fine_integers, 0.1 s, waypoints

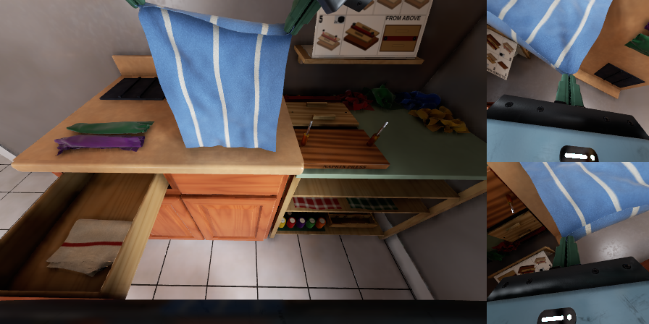R 554 -82 1210, 69 21 -69, 0 95 30, 2. L 567 170 1242, 69 -23 -68, 4 96 -29, 1. Base. Head 0 49. Camera 209 0 1258, 66 0 -75, 0 -100 0
55385,-8237,120996,1467,23513,3571,160,56725,17016,124216,-936,23463,-3660,141,0,0,0,7,8484

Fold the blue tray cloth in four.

56141,-8218,119463,1739,23490,3492,70,57441,17052,122865,-719,23445,-3680,0,31,-15,-1,27,8480
